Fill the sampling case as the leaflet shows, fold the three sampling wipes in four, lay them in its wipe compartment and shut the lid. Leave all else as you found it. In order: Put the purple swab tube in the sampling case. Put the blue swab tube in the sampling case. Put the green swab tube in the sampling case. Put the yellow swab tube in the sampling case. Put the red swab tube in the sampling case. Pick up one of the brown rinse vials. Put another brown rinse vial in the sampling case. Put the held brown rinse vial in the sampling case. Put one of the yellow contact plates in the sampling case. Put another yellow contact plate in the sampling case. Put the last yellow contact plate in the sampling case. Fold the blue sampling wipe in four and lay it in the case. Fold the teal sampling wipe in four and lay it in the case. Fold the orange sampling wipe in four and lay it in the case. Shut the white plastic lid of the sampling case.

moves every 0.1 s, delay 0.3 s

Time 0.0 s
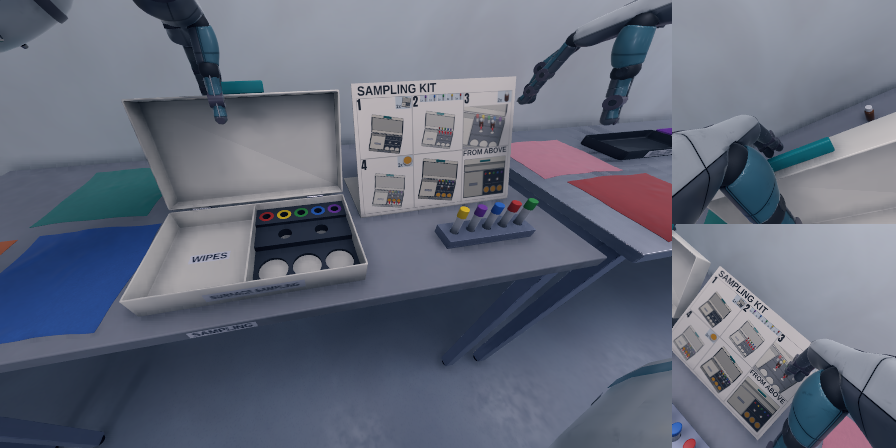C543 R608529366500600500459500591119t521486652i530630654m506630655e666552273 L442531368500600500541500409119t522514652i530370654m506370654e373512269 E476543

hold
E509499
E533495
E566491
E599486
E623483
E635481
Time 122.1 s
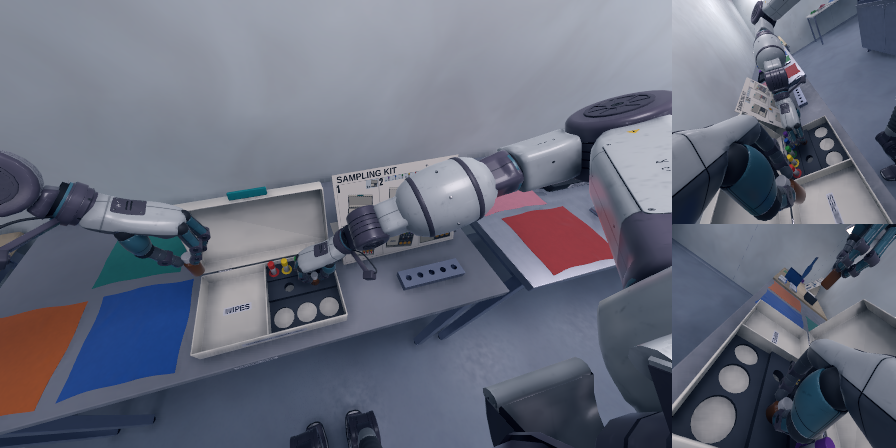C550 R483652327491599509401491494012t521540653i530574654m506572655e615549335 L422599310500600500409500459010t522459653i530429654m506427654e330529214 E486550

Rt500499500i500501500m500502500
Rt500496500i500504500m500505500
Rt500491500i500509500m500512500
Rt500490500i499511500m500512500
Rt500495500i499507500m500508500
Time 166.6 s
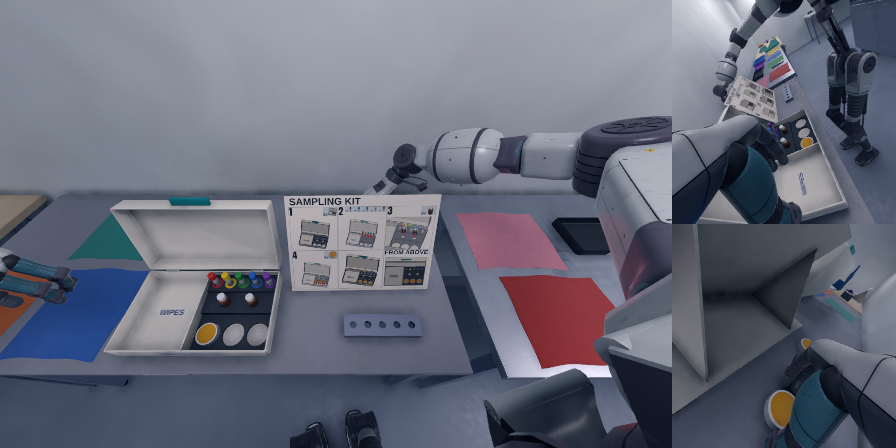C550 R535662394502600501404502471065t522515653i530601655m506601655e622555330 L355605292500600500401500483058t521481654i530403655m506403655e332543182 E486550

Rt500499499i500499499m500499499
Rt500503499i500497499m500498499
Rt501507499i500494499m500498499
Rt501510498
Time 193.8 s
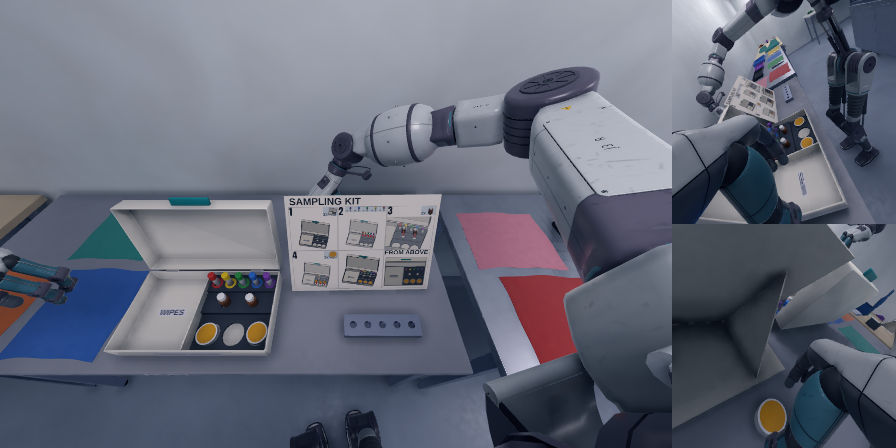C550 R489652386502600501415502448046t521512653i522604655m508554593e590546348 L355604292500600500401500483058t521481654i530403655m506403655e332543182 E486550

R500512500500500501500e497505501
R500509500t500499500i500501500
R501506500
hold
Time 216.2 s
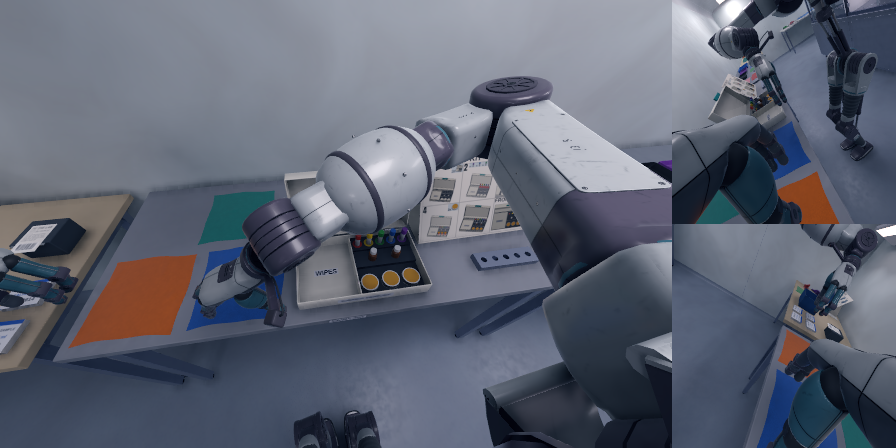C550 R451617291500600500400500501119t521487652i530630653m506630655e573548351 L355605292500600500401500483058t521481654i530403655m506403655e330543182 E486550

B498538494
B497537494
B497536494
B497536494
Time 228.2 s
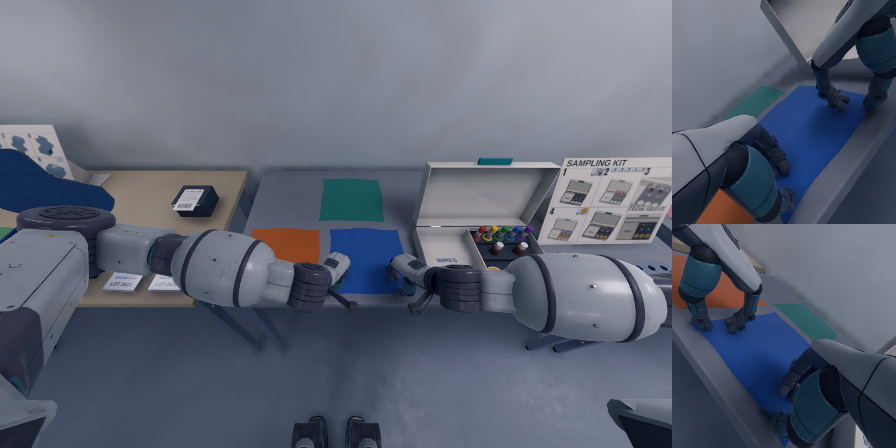C550 R547663325499600503466497594023t521538652i530582655m506582655e660566266 L500663326501600503466504406023t521461653i530418655m506418655e377584310 E500550

Rt502518494m500493498
Ri500493498 L500500501i500505499m500504499
R499501500 L500501500t500497499i500503499m500502500
Rt501504499i500495499m500499500 L500502499t499514505i500492503m500495503
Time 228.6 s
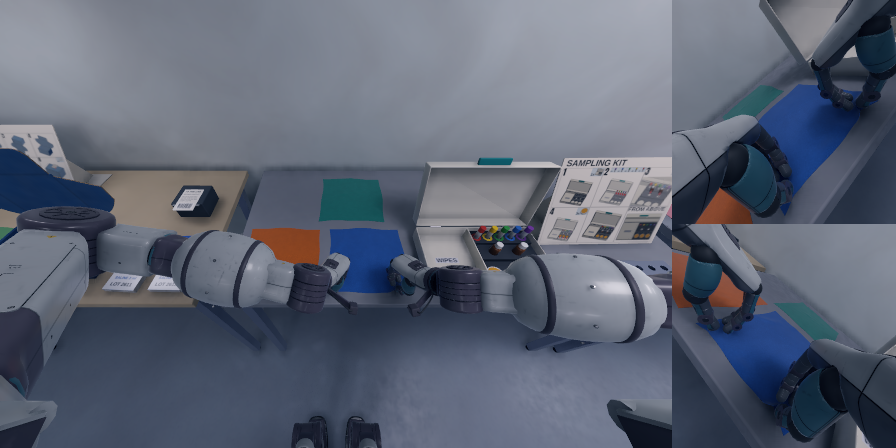C550 R547663325499600503466497594000t522554648i530570651m506574652e660566265 L500664325501600503466503406000t523446649i530430652m506425652e377584310 E500550

R500502500t501501501i500496500m500499501 L500503499t499515505i500494503m500496503
R500503500t501497502i500498500m500501501 L500503500t499514504i500493503
Rt500495503i500500501m500501502 L500505500t499513503i500496502
Rt500495502i500501501 Lt499513503i500496501
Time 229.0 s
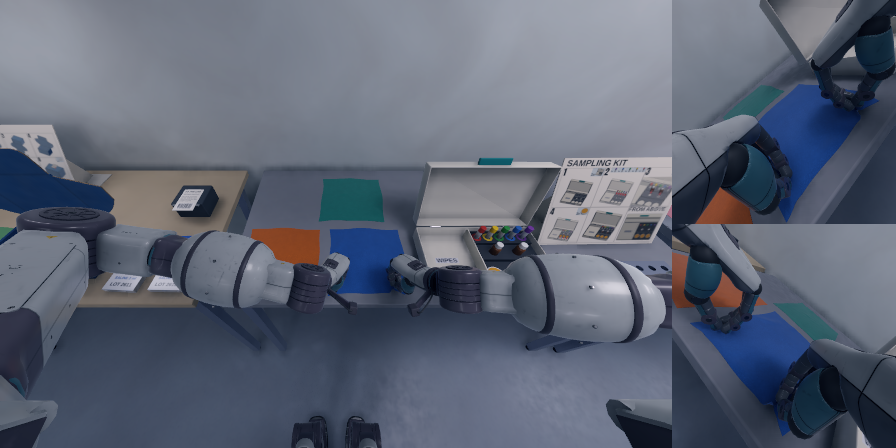C550 R547664325499600503466497594000t522557648i530570652m506572651e660567266 L500664326501600504466504406001t522449650i530428653m506425653e377585310 E500550

Rt500494502i500502501m500501501 L499504499t499514503
R501503500t500494502i500503501 L499503499t499509503i500499501m500502500
Rt500492502i500504501m500502501 Lt500507502m500501500
R501502500t500490503i500504502 Lt500499500i500504499m500502499
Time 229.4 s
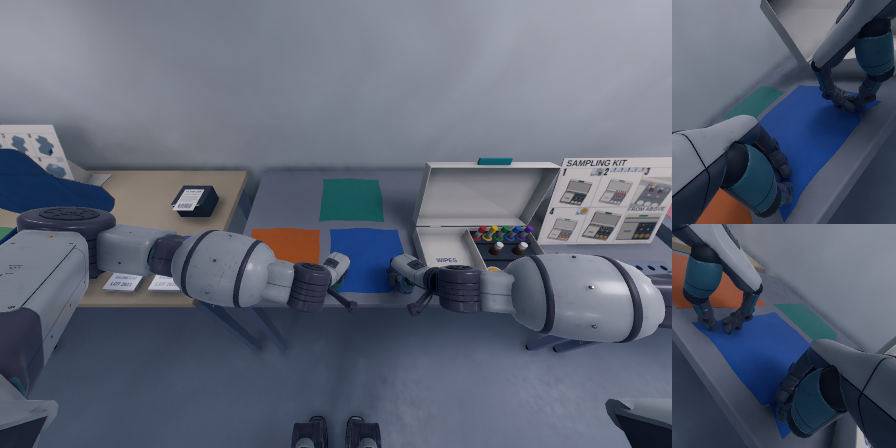C550 R547663325498600503466496594000t521553650i530569653m506572653e660567266 L500663326501600504466504406009t522454652i530425655m506424655e377585310 E500550

Rt500490503i500504502 L500503500t500494499i500507498m500503499
Rt500496502i500501501m500499501 L500502500t501487496i500511496m500506498
Rt500499502i500497501m500496501 Lt503479492i500515494m500508497
R500503500 L500501501t503478491i499514494m500508497
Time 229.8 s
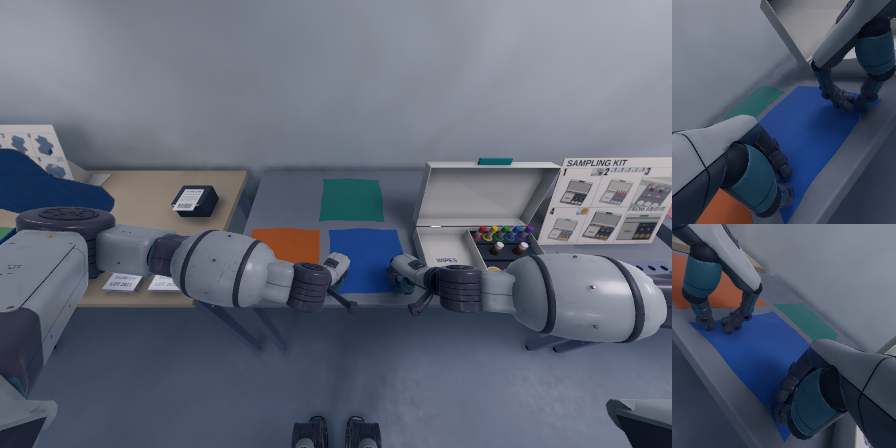C550 R547663325498600503466496594004t522548651i530572654m506573654e660566265 L500663325501600503465503406007t522454652i530427654m506426654e377585310 E500550

R500501501t500500501i500495500m500495500
Rt500502501i500494500m500495500 Lt503484493i499513495
Rt500503501i500494500m500495500 Lt503484493i500514495m501502499
Ri500494500m500495500 Lt503483493m501503499
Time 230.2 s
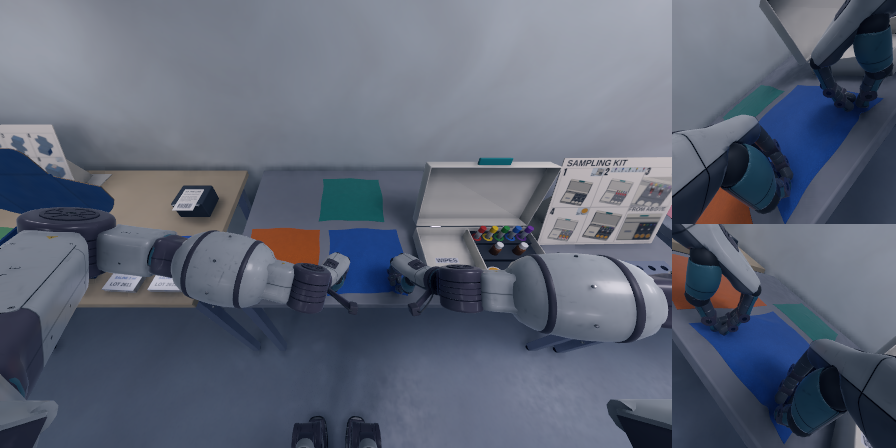C550 R547663325498600503466497594000t522549653i530569655m506569655e660566265 L500664325501600503466503406000t521445649i529433652m506434651e377585310 E500550

R501502500t500506500i500494499m500494500 Li500515494
Rt500510497i499492497m500497499 Lm500503499
R501502500t502521492i499485494m500494497 L500500500t500508504i500498502m499496503
R501501500t503532486i498478490m501492494 L500499500t500506503i500500502m499499503
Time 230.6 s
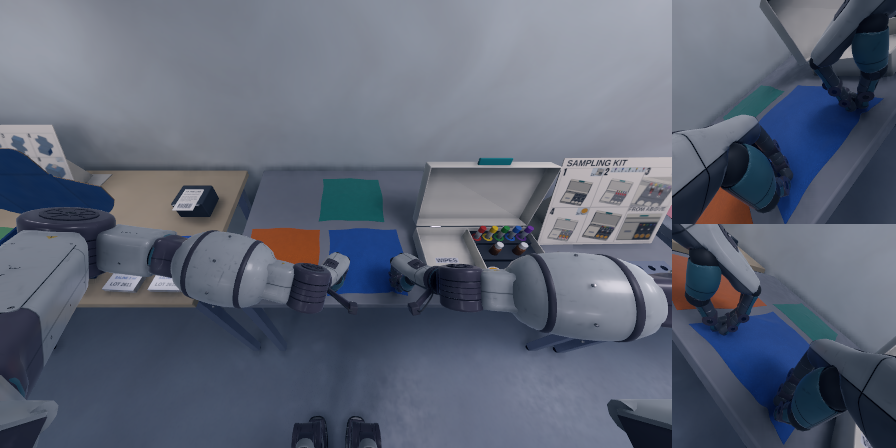C550 R547662325498600503466497594000t522550654i530564655m506563655e660566265 L500663326501600503466504406000t521444650i530433653m507435651e377585310 E500550

R500498501t504532486i498477490m501491495 L500496500t500504503m500500503
R499495501t504530487m501492496 L500494500t500503501m500498501
R498494504499500500500t503521490i498484493m500498498 L501494503499500500500t501507501i500495500m500494500
R497496507498500499500t501497498i499507500m500509499 L502495506498500501500t501510500i500492499m500490499
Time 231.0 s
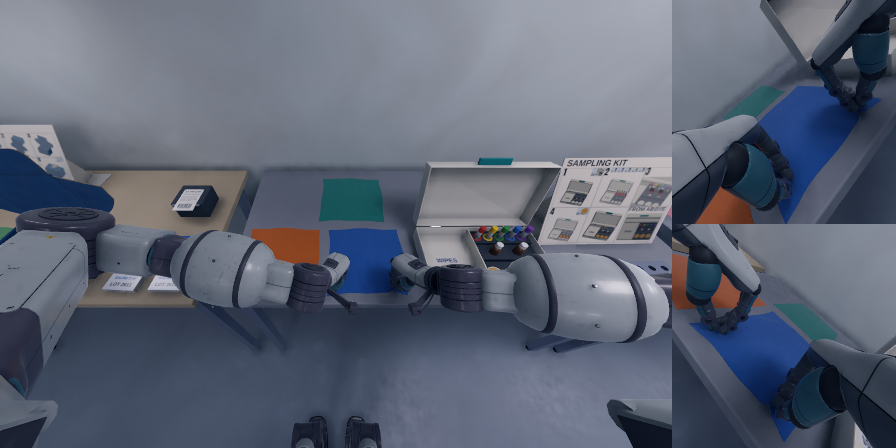C550 R547662325499600503466497594000t521554653i531564655m506560653e660566265 L500663325501600503465503406000t521450653i530432655m506433655e377584310 E500550

R496499508498500499500t501475501i500523501m500530502 L503497508497500501500t500512500i500488500m500489500
R496501508498500499500t501474501i498529500m500527503 L503499508497500500500t500512500i500488500m500489500
R498500506498500499500t500472501i498523499m500517501 L502500506498500500500t500512500i500488500m500489500
R498499503i498513499m500511500 L501499503t500512500i500489500m500489500
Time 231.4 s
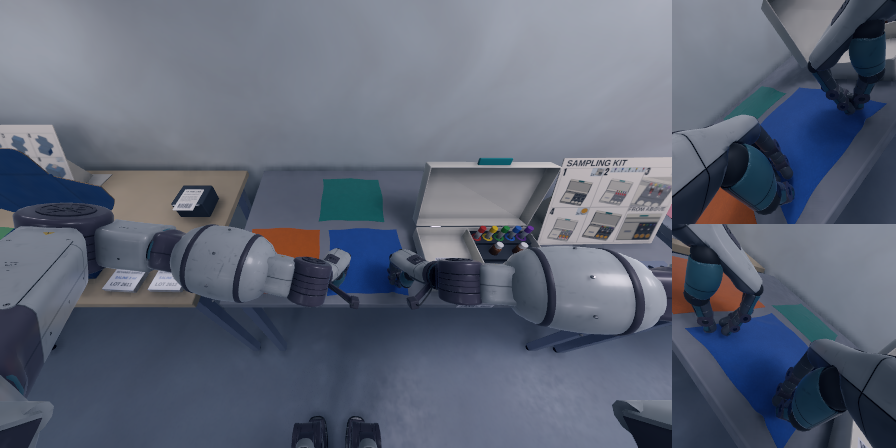C550 R546660327499600501466499594000t522550652i531570655m506570653e659566268 L501660328500600501466501406013t521459653i530425654m506424654e378582311 E500550

R499500501 L500499501499500500500t500512500i500489500m500489500
Ri500502500m500506500 Lt500509500i500492500m500491500
Lm500495500
hold
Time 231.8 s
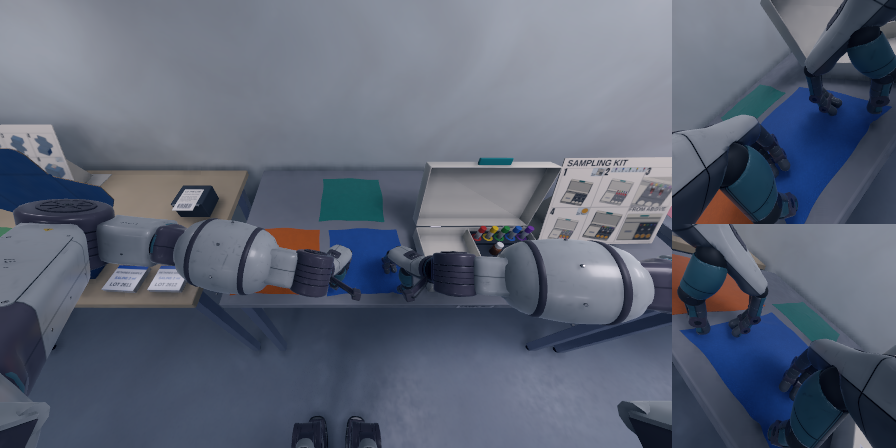C550 R545660329500600499466501594050t522523653i530594655m506592655e658566270 L501660329500600499465499406042t521473653i530411655m506411654e378582312 E500550

L500501500
hold
hold
hold
hold
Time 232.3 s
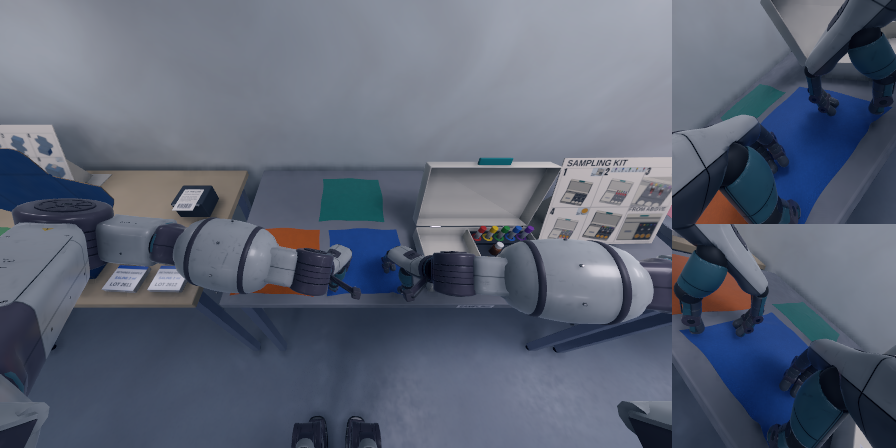C550 R546660329500600499466501594052t521522653i530594655m506594654e658566270 L501660329500600498465498406051t521478653i530406655m506406654e378582312 E500550

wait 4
R499502500 L500502500
R499503500 L500504500
R499503500 L500505500501500501500
R500503500499500500500 L500504501
L500502500e501499502
Le500497502
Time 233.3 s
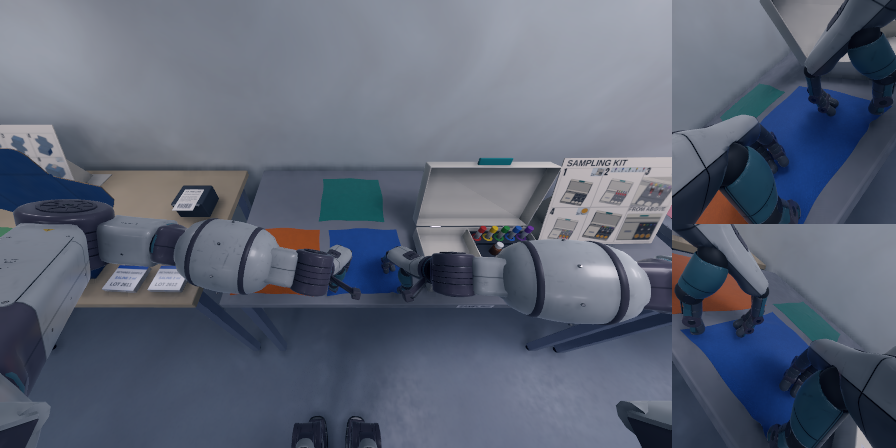C550 R545661329500600499466501594052t521522653i530594655m506594654e657566271 L501661329500600499466498406051t521478653i530406655m506406654e378582312 E500550

hold
hold
R500501500 L500501500
R500502500 L500503500
